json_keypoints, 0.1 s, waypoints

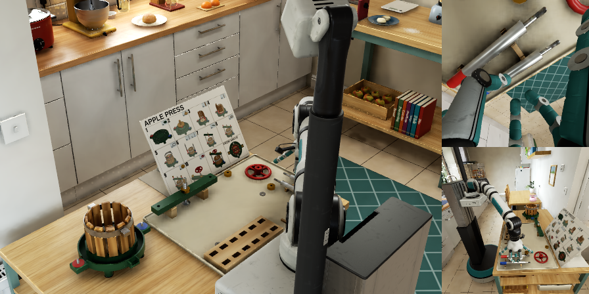R 507 -608 81, 0 -15 -99, -1 -99 15, 32, tips 0 -24 147, 113 -37 129, 14 19 147, -14 19 147, -109 -36 133. Base. Camera -494 864 1251, 60 -61 -52, -72 -70 0
{"arm": {"points": [507.4, -590.6, 200.1, 507.4, -582.6, 77.6, 506.9, -633.9, 85.2], "thumb": [0.0, -24.3, 146.7], "index": [113.0, -36.8, 129.0], "middle": [14.0, 19.0, 146.6], "ring": [-14.0, 19.4, 146.6], "little": [-109.0, -35.6, 132.7]}, "base": [0.0, 0.0, 0.000]}

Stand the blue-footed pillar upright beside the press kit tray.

{"arm": {"points": [507.2, -588.3, 200.2, 507.4, -579.4, 77.6, 506.8, -631.5, 85.2], "thumb": [0.0, -24.6, 146.3], "index": [113.2, -36.9, 128.8], "middle": [14.1, 19.8, 146.8], "ring": [-14.1, 19.7, 146.7], "little": [-112.6, -36.6, 129.0]}, "base": [-0.1, -0.1, 0.000]}
